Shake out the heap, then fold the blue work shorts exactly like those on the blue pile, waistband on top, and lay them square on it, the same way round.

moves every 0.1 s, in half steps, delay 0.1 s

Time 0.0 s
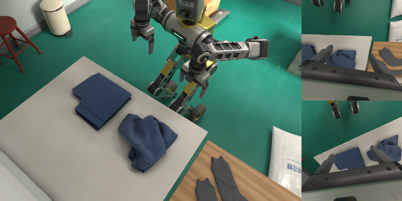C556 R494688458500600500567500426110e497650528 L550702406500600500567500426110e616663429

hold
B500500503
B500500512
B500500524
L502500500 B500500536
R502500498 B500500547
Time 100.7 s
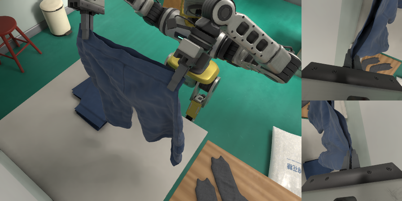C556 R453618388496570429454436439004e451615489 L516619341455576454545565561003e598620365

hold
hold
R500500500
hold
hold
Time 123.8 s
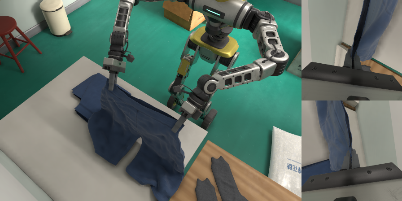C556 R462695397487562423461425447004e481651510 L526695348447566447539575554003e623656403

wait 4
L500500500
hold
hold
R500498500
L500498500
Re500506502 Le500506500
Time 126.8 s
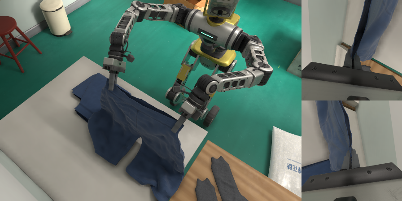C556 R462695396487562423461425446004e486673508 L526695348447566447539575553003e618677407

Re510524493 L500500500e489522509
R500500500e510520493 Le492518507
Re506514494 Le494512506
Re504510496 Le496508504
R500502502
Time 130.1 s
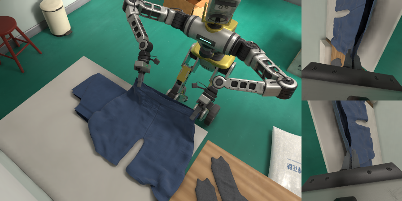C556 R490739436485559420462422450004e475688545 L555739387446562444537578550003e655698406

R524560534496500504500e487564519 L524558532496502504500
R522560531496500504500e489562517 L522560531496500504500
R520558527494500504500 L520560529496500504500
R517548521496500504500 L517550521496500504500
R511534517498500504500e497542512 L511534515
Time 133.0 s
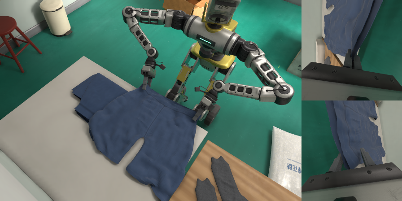C556 R498760447484554417465419454061e472709551 L562759397443557440534582546003e659710406

R494508556513500491500
R482498557511500491500
R471490550508500493500
R465484548508500495500
R463480548506500496500
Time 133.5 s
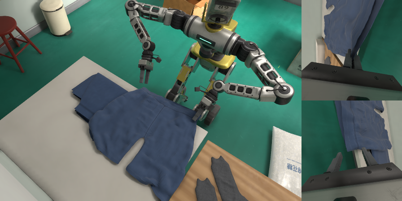C556 R494759460488563423459426446061e475708566 L562759397443557441534582546003e659710406

R461480548506500496500
R461480546506500496500
R459480541
R456480537
R452482535
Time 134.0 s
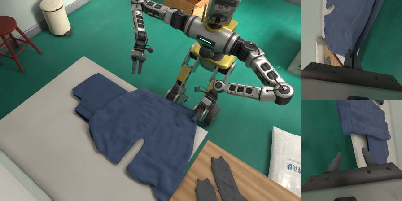C556 R483753473489566426457429444061e484711584 L562759397443557440534582546003e659710406

R448484531e524518528
R446484529e519520521
R446482525
R457486519
R467492512
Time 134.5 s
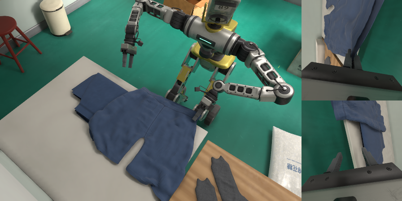C556 R468748481490566426457429443061e490715592 L562759397443557440534582546003e659710406

R482496507
R496498502
hold
hold
L500492502498504496500
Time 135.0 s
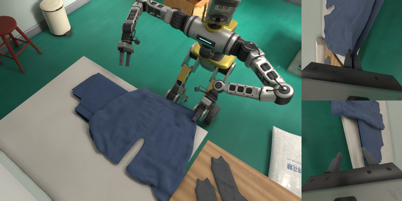C556 R465748482489566426457429443061e490716592 L562759397443557440534582546003e659710406

L500482502493510490500
L498470504487516483500e500468500
L496464506485520477500
L492462507484520475500
L489464509483520477500
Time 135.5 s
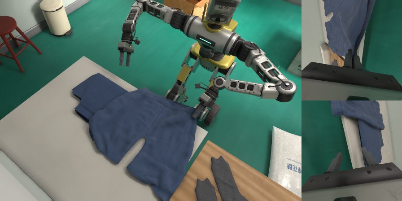C556 R465748482489566426458429443061e490715592 L561752398444559442551580532003e659704406

L487464511483522477500
L485464511483522477500
L485466511483520477500
L483468513483520477500
L479468517483522477500
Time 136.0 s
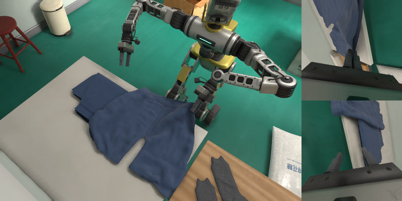C556 R465748482489566426458429443061e490715592 L557743401446562443572569508003e653695406

L475468520483522477500
L471470522483520477500
L468472524483520477500e453454507
L466476524483522477500
L466480526483522477500
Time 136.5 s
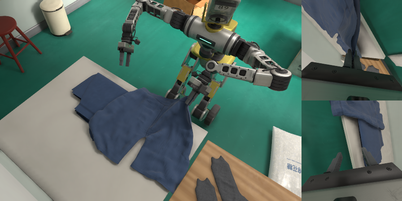C556 R465748482489566426458429443061e490715592 L550734407449565444584551482003e642685407

L466482526483522477500
L464484528483522477500
L462486528483522477500
L460486529481522477500
L460486531483522479500
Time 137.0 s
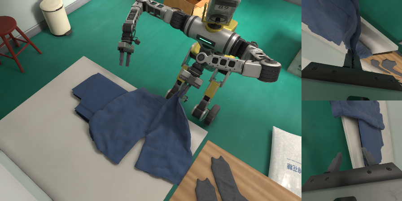C556 R465748482489566426458429443061e490715592 L540730415452567443587526457003e628676410

L460490531483520479500
L460494529483520477500
L460496529483522477500e446478533
L460498531483522477500
L460502531483522477500
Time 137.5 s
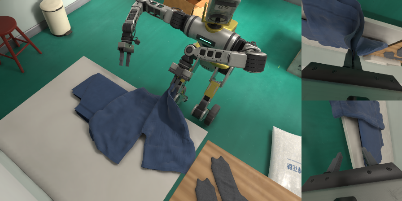C556 R465748482489566426458429443061e490715592 L528728423455568442579499438003e613670418

L458506529483522479500
L458508529483522479500
L460510529481522477500
L462512530481522477500
L462512528483522479500
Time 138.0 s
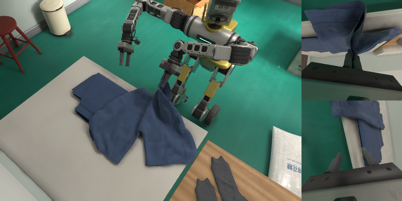C556 R465748482489566426458429443061e490715592 L517730432458567440561472426003e598668427

L464512526483522479500
L466516526483522477500
L468520524483522477500
L471522522483522479500
L471524522483524479500
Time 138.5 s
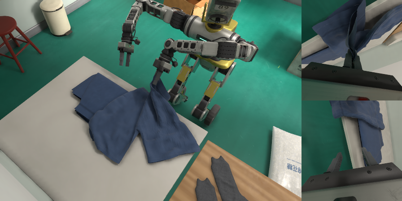C556 R465748482489566426458429443061e490715592 L507735439459566437536449422003e587670435

L471528522483524477500
L473530518483520479500
L479524515487516483500
L487516511491514487500
R500500500 L494510506494508494500
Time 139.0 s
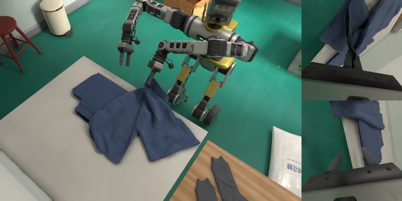C556 R465748482489566426457429443061e490715592 L500742444459565436511434426003e578675443

hold
hold
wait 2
L498500502496504496500
L496502504493508492500e494512500
L492508503491512487500e490522495
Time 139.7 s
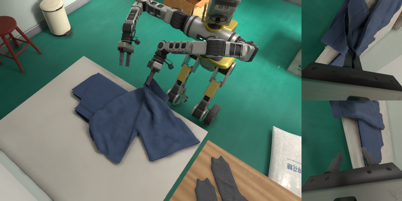C556 R465748482489566426458429443061e490715592 L500743444459564435507432427003e577676444

L488512503489516483500e488522499
L488516505485518481500e486524503
L490518505485518481500e486528501
L490522505487518483500e488522505
L490524505487518483500e487516509
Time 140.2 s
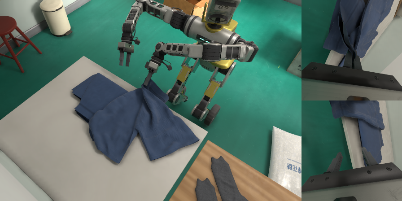C556 R465748482489566426458429443061e490715592 L497747445460563434485424436003e573682444

L490526505485518483500e488524505
L490528505487516483500e488532501
L492530505491512487500e488532503
L492532503494508494500e490530501
L494530504e490532499
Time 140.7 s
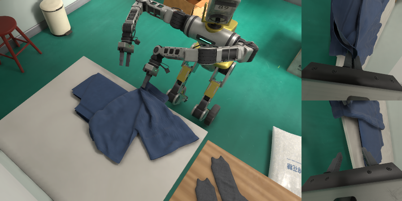C556 R465748482489566426458429443061e490716592 L494754447459562433465421449003e570690446

L496524504e494532494
L498512502
hold
hold
hold
hold
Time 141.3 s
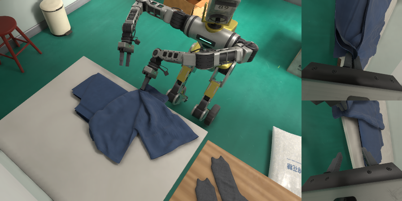C556 R465748482489566426458429443061e490715592 L493759447458561433464421450003e569695445

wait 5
L498498500500500498510
L498496500500500498521
L498496502
L500496502
hold
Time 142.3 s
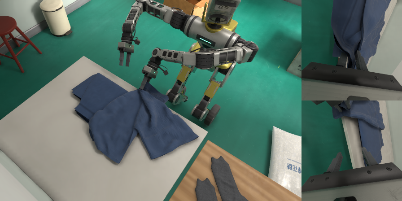C556 R465748482489566426458429443061e490715592 L493758447459562433463421450024e569695445

hold
hold
L504496506
L509492515500500500503
L515488523
L518486525500500502506e502492500
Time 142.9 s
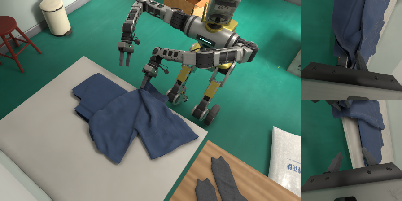C556 R465748482489566426458429443061e490715592 L494757449459562433463421450026e569694445

L521484523504494506500e504496494
L521486519509488513505e504494494
L523488518513486517500e507492490
L525486514513486517505e509492487
L525486510513484517500e509494487
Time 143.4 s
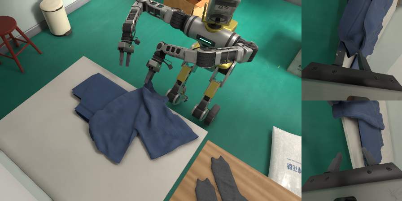C556 R465748482489566426458429443061e490715592 L500753455458562434474422443037e570692444

L524488508511484517500e509496487
L520490503509488515500
L516494501507492510500
hold
L502498500502498502503
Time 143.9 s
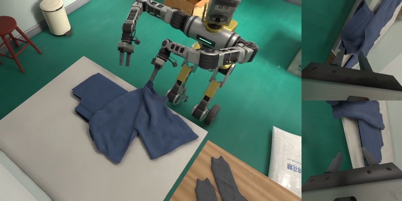C556 R465748482489566426458429443061e490716592 L506750457457563435492426434042e572691440

L500500500
hold
hold
hold
hold
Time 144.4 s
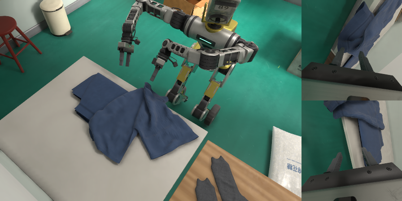C556 R465748482489566426458429443061e490716592 L506750457457563435493426433045e572691440

hold
hold
hold
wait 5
R502500500 L504498498504494504500
R504502498498500500504 L508498497507488508504
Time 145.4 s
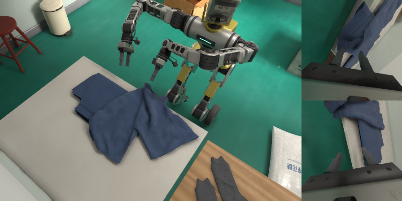C556 R465748482489566426458429443061e490716592 L506750457457563435494426433045e572691440

R506502496 L512498493513482513500
R508504497 L515498491517478515503
R510502495498500502500 L517496491519476517500
R510502495498500502504 L516496493519476517503
R510502497 L517498491519476517500
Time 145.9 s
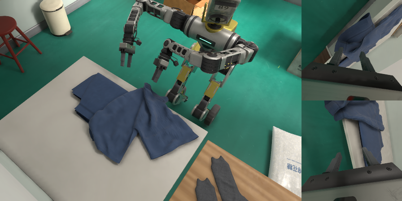C556 R467748481489565425458428445069e490716593 L510749455461567437518438424055e574692436

R512504495500500502500 L517498491519476519500
R512502495498500502500 L517498491519474519500
R510502495498500502504 L517498491519474517506
R510504495 L515500491519476517500
R512504495 L514500493519476519500
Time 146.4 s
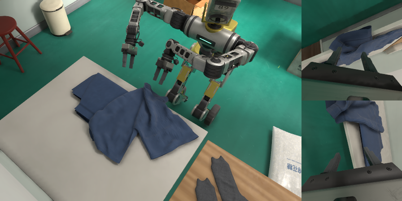C556 R470749480488564424459427445073e490715593 L514749452464572440546458422061e578694431

R512502495498498500500 L514500493519476519500
R512502495498498502505 L515500491519476517505e516520477
R512504495498500502500 L514500493519476517500
R514504493 L514500493519476517500
R512504493 L514502493519476519500
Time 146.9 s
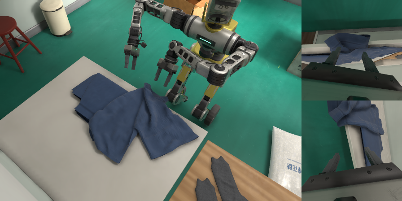C556 R474750478488563423460426446078e490715592 L518749450464576445569482430066e582699425

R512502493500500500503 L512502493521478521504
R514502495 L510502493521480521500
R514502495498500502500 L512502493519480521500
R514504493 L512502495519480521500
R514504493500500500504 L510500495521480521503
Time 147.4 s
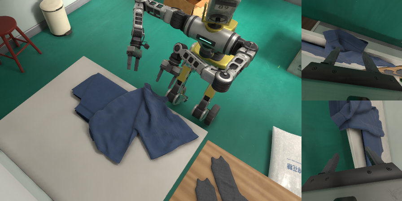C556 R478751476487562422461425447081e489714591 L522749448459578452583510445070e588704418

R514504493 L510502493521478521500
R514504493 L512504493519478521500
R516504493 L512504493519480521500
R516502493500502502503 L510502493521480521504
R516502493 L510502493521480521500
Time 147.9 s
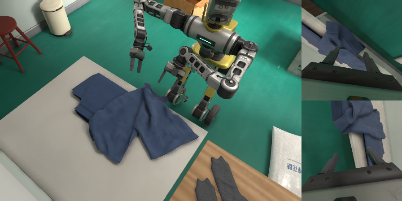C556 R482752474487562422460425447088e488713589 L525750446452578459587536467077e595709413

R516504493498500500500 L510502493519480521500e527530486
R515504491 L510504493519478521500e525534490
R517504491500500500504 L510504493519478521503
R519504491 L510504493519480521500
R516504493500500502500 L510506493521480521500
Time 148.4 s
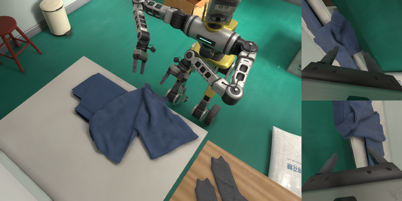C556 R487753472486561422461424448092e485712587 L528750444445574462581558494080e603718409

R517502491 L510504493521480521500
R519504491500500500503 L510504493519480521504
R519504491 L510506493519478521500
R519504491 L510506493521478523500
R519504491498500502500 L511504491521480523500
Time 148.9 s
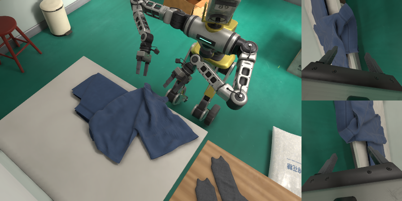C556 R491754470486561422461424448095e483710582 L531752442437569464566572522084e611726408

R517504491498500502504 L509506491519480521504
R512502493 L508506493519478521500
R506502494 L508506493519480519500
L506504496511490513500
R500500498
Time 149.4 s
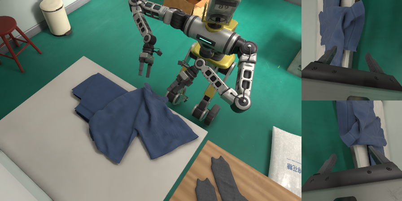C556 R495755468485560421462423449099e480709578 L534753440431562464545577546088e618734408

hold
R500500500
hold
R500496500496496502500 L502496498498502504500
R500490500490492503500 L502490494495506510500
R498484502484488505500 L505486492491512513500
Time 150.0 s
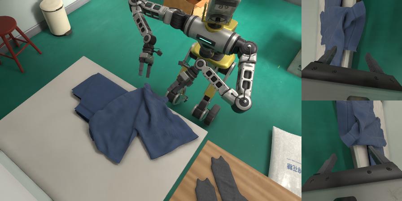C556 R495754468486559421463422449099e481709579 L534753440429561464543578546088e620735408

R498480502482484507500 L505482492489516517503e549488489
R498482500482486507500 L504480498489516517500e538432474
R498486500484488505500 L504486496493510512500e518390471
R498488502488488503500 L502494494498504506500e505406482
R500490500492492503500 L502498496e501444492
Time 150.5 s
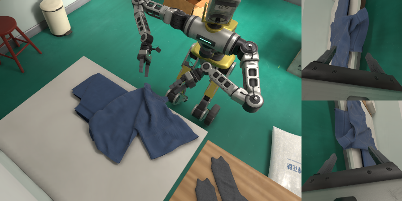C556 R494750468493545411473413458099e486712587 L535749438418547468537587534091e629722403

hold
R500498500498500500500
R500500500
hold
R500500500500500500495 L500500500500500500503
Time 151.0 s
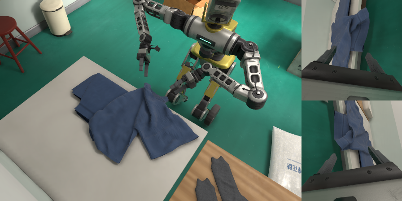C556 R494748468496541409476411461099e487713588 L535748438417546469536587534091e629715402

R500492500498498500500 L500492498502504502500
R500478500494496500500 L504480494506508504500
R498464502492492501500 L509466491509514509500
R498454502488488503500 L511456491511520513500
R500450502484488503500 L511452491513524515500
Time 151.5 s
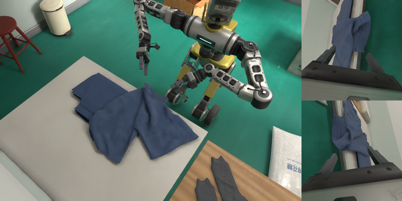C556 R494744468499537407477410464094e488713590 L536744437414544476535587535094e637713402

R500454502484488501500 L511456491515524515500
R500464502486488501500 L508466493513522515500
R498476502486490503500e510510507 L506478496511520513500
R498486502486490503500 L504486498507518512500
R498490502486488505500e504514502 L504490498495510516500e525526510
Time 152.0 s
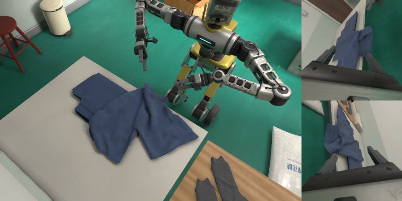C556 R494733469509524403483405475094e491713594 L539734435406534499531587539094e656710405

R500494502488490507500e506528500 L504494494483502517500e519546509
R502496502488490507500 L502496494477500517500e513554509
R502496500488490507500 L500496496477500517500
R500498500488490507500 L502496498479500517500
R502498502488490507500e506530498 L502496500479500517500
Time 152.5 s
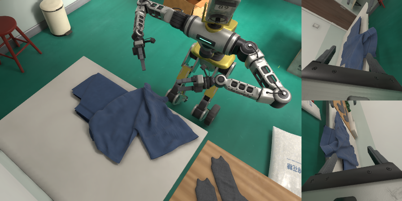C556 R494731469517513402490402485094e493722594 L539732433402519500519595524094e661722407

R502498502490492507500e502514498 L502498500479500515500
R500498502492494505500e498500496 L502498498483500511500
R500498500494496504500 L500498498492500507500
hold
hold
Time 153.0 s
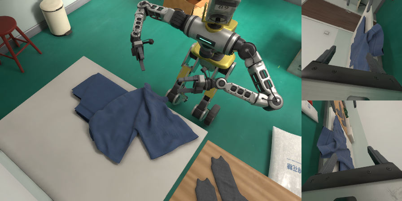C556 R494731469523505403496400494094e494726594 L540731433400507498507599509094e663740414

L500500500500500500500
hold
R500504500 L500504500
R500514500e498510500 L500514500e500524504
R500530500e500528500 L500528500e500538502
R500542500e500540500 L500542500e500542502
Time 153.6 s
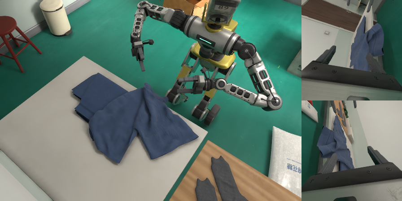C556 R494732469523505403496400494094e493727594 L540732433400507498507599508094e663743415

R500550500e500540500 L500550500e502546504
R500550500e500542500 L500550500e502548504
R500546500e500542500 L500544500e500546502
R500544500e500542500 L500544500e500544500
R500544500e500542500 L500544500e500544500
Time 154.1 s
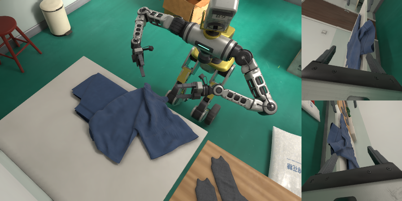C556 R494745469523505403496400494094e494739594 L540745433400507498507599509094e663756416

R500544500e500542500 L500544500e500542500
R500544500e500540500 L500542500e500542500
R500544498e498540500 L500542500e500542500
R500540498e498540498 L500540500e500540498
R500532500e498540500 L500532500e498536496
